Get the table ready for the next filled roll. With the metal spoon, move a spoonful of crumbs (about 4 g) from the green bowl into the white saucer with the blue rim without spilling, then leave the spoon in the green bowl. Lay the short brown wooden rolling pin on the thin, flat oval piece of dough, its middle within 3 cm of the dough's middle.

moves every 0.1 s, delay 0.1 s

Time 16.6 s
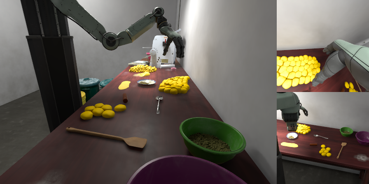C520 R557524486500600500560500420115t519487648i527625649m505626650r484626645e461505488

hold
Rm500498500
Ri497500500m500477498r500488501
Ri495500500m501448482r500451492
Ri493500499m502435455r502430465
Rm502452449r503439438
Rm502479463r504471444
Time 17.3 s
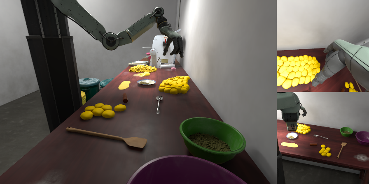C520 R557524486500600500560500420083t519487648i521622650m507558610r485555612e461505488

Rm501495485
Rm501498492
Ri499500500m500500494r500500497
R498500497500499500500t500503501i500497500m500500496r500500499
R496501491500498500500t500507501i500494500
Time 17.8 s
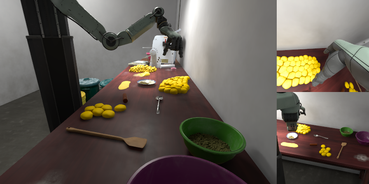C520 R557524486500600500560500420080t520487648i519620650m508553590r487548580e461505487

R492503481501496499500t500510501i500491500
R487505470502494499500t500511501i500491500
R483506460502492499500t500510500i500490500
R481507454502491499500t500511500i500489498
R480508451502490499500t500510500i500489492
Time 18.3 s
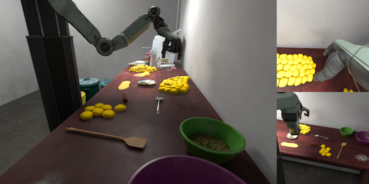C520 R550527468502600503570501429055t520504649i520604650m508552590r487548580e452515476

R479508451502490499500t500508497i501490486
R479508451502490499500t500509491i502491483
R479508451502490499500t501510485i502491488
R480508451502490499500t502510482i502491494
R480508451502490499500t502509488i501495499
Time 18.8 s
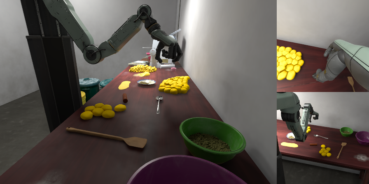C520 R540531441502600508583502444031t521520635i522587631m508552590r487548580e441522460

R479508451502490499500t501509494i501497500
R479508450502490499500t500507499i500499500
R481507454502490499500t499502501i500495498m500500498r500500499
R484506460502492499500t500495500i500498500m500500499r499500500
R488505469501494500500t500498499i500498500m500500501
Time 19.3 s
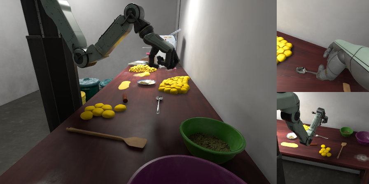C520 R530536415502599512592503461021t522527630i523581630m508552589r487548579e433524447

R492503480500496500500t501503499m500500501
R496501491500498500500
R498500497t500505500r501500500
Rt500505499i501494499m500500499r501500499
Rt501510497i502489496m500499496r500500496
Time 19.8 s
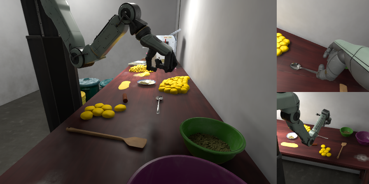C520 R528536409502599513594503465016t522531629i523580630m508552589r487548580e433524444

Rt500499500i500501500m500500501r500500501
R500502501t500498501m500500501r500500501
R500508500e500508500
R500515500e500516500
R500520500e500520500
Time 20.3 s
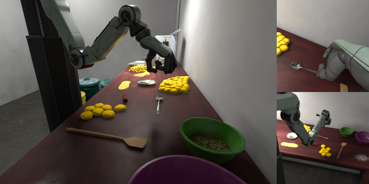C520 R528540409502599513594503465016t522532629i523581630m508552589r487548579e432527444

R500524500e498521501
R500525500e498521501
R500521500e499520500
R500519500e500520500
R500518500e500520500
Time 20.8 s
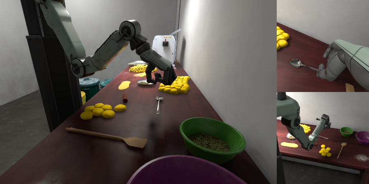C520 R528553409502599513594503465016t522532629i523581630m508552589r487548579e432539445

R500520500e500520500
R500519500e500520500
R500520500e500520500
R500519500e500520500
R500518500e501520500
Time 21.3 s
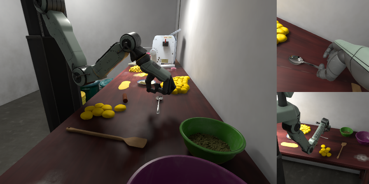C520 R528564409502599513594503465016t522532629i523581630m508552589r487548579e432550445

R500514500e502519498
R500508500e502513499
hold
hold
hold
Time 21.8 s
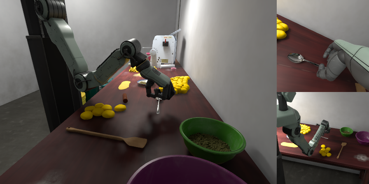C520 R528568409502599513594503465016t522532629i523581630m508552589r487548579e433555444

hold
hold
R499504499i500499500
R498509498500501500500
R497515498500502500500
R497519498
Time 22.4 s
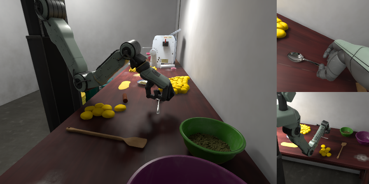C520 R527571408502599513593503464015t522532629i523580630m508552589r487548579e431556445

R498518498
R500512499
R500505500
hold
hold
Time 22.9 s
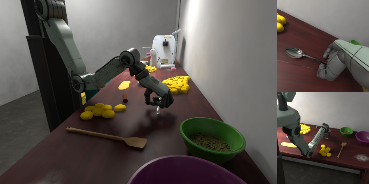C520 R527577408502599513593503463015t522532629i523580630m508552589r487548579e429558446

hold
R500501500
R499502500500501500500
R498503500
R499504500
R500504500
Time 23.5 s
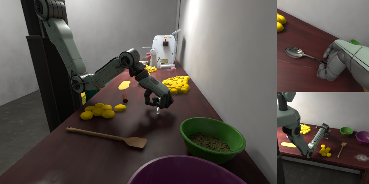C520 R526578408502599513593503462015t522532629i523580630m508552589r487548579e428558446

R500504500
R500503500
R500503500
R500503500
R500504500
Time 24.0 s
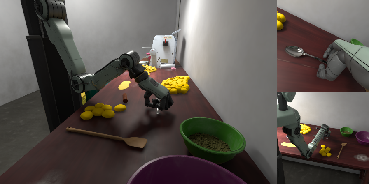C520 R526580408502599513593503462015t522532629i523580630m508552589r487548579e427558447

R500503500
R500503500
R500504500i500500501
R500505500
R500500500i500501501
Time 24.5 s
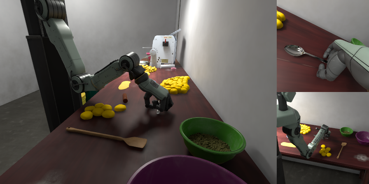C520 R526581408503599513593502462015t523532628i523580630m508552589r487548579e427558447

hold
hold
Ri499501501
hold
hold
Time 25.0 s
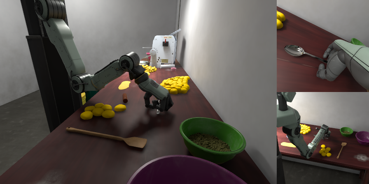C520 R526581408502599513593503462015t523532629i523580630m508552589r487548579e427558447

Rt500501500i500499501
Rt500505500i501496501
Ri501495500
R499501500i501495500
R499500500t500502500i500495500
Ri500495500
Rt499502500i500495500
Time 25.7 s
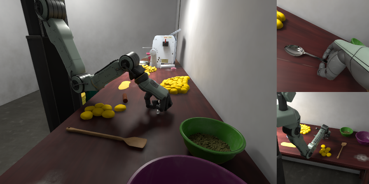C520 R526581408502599513593503462007t523537629i524574631m508552589r487548579e427558447

Rt500503500i501495500
Rt500503500i501495500
Rt500504500i500495500
Rt500504500i500495500
Rt500501500i500498500
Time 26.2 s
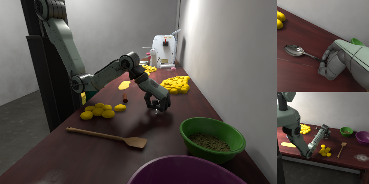C520 R526581408502599513593503462000t522541629i525567631m508552589r487548579e427558447

Rt501503498i501497498m500500499
Rm500500497r500500498
Rt501505498i501496498r500500497
Rt500504499m500500497r500500497
Rm500500498r500501497
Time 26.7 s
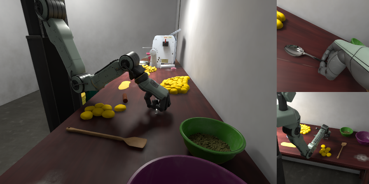C520 R526581408502599513593503462000t523542628i525565630m508552587r487549577e427558447

Rm500500498
hold
hold
R500501500
hold
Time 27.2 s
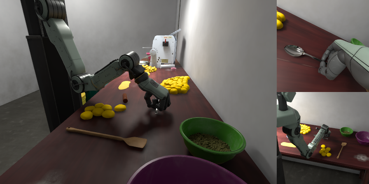C520 R526580408502599513593503462000t522543628i525565630m508552584r487550575e427558447

hold
R500500500
R500499500
R500498500
R500497500
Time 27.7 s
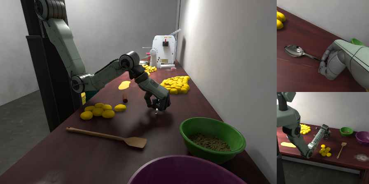C520 R526580408502599513593503462000t522543629i525565630m508552584r487550575e427558447

R500496500
R500494500
R500491500
R500487500
R500483500
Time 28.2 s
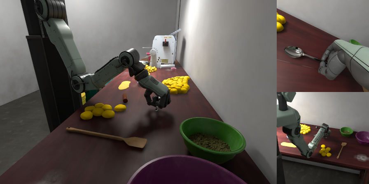C520 R526576408502599513593503462000t522542629i525564630m508552584r487550575e429558446

R500480500
R500480500
R500483500
R500491500
hold
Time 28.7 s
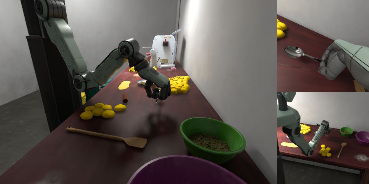C520 R526567408502599513593503462000t522542629i525564630m508552584r487550575e432556444

hold
hold
R500493500
R500486500500501500500
R501475497498502501500
R501466493496503503500
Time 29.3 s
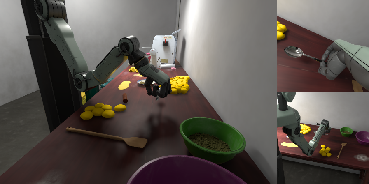C520 R526563407502599512592503461000t522542629i525564630m508552584r487550575e435554443

R501465480495505504500
R502470466493507504500
R502479455492508504500
R502488450492508504500
R502492448492508505500
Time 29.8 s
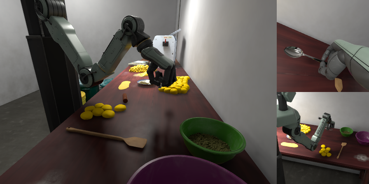C520 R527547390496600500587503450000t522542629i525564630m508552584r487550575e446544434

R502492448491508505500
R502492448491508504500t502504498
R502492449491508504500
R502492449491507504500
R502492448491507504500
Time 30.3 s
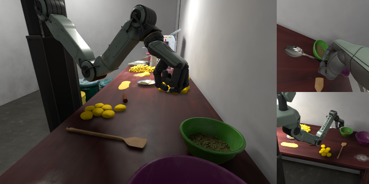C520 R529543361486598486578502437000t523542629i525564630m508552584r487550575e453533424

R503492447491508504500
R503493448490508504500
R503493448490507504500
R503493449491507504500
R502493454492507503500
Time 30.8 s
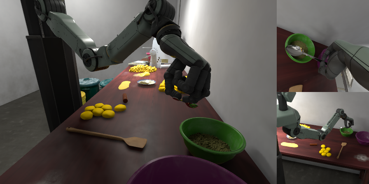C520 R531538331475593473568497427000t523542629i525564630m508552584r487550575e460516413

R502495460492506502500
R502496472494503501500
R501498484496502501500
R501499493
hold
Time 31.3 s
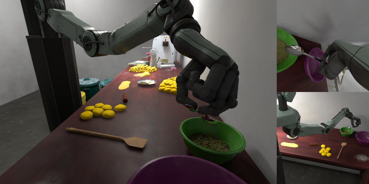C520 R532536315468589467561493421000t523542629i525564630m508552584r487550575e463505408

R500500500
hold
hold
R501501500499499501500
R501503501498499502500
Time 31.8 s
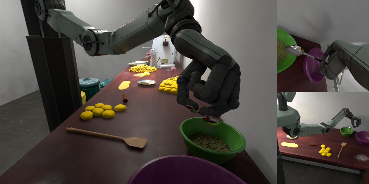C520 R532536315469589466562492422000t523542629i525564630m508552584r487550575e463505408

R502505502496498505500
R503507503494497508500
R504512505493497509500
R504516504492497509500
R503521503494498507500
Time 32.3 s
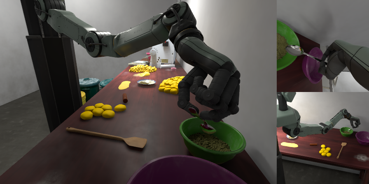C520 R533540316460580456566492425000t523542629i525564630m508552584r487550575e465508413

R502524502497499504500
R501524502
R502520503501500499500
R503514503502500497500
R503509503504500496500
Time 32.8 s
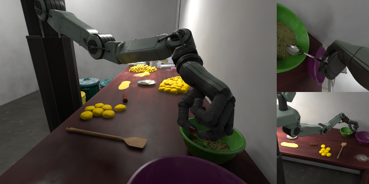C520 R534552317457577453567492427000t523542629i525564630m508552584r487550575e466509414

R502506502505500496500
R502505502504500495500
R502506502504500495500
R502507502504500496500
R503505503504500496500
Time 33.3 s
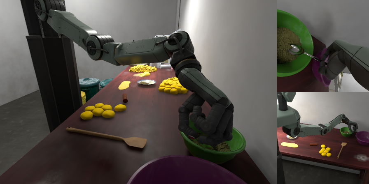C520 R536556319464584459567493426000t523542629i525564630m508552584r487550575e464510413

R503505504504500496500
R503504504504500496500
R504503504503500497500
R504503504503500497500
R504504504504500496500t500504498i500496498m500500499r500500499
